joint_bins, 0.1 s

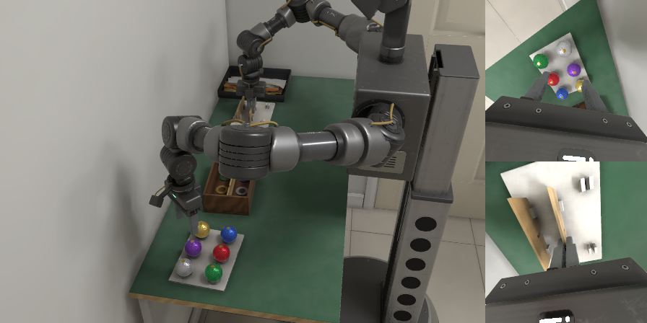R joints 100 46 -125 94 -62 5 46, 522 -403 46, 0 -1 -100, -100 -1 0, 3. L joints 117 45 -126 99 -71 16 9, 529 384 177, 0 0 -100, 75 -67 0, 63. Torso joints 706. Base. Camera 140 1292 1120, 19 -77 -61, -98 -22 -4

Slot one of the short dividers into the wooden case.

130 128 128 129 126 129 129 1 128 128 128 128 128 128 128 146 128 128 128 128
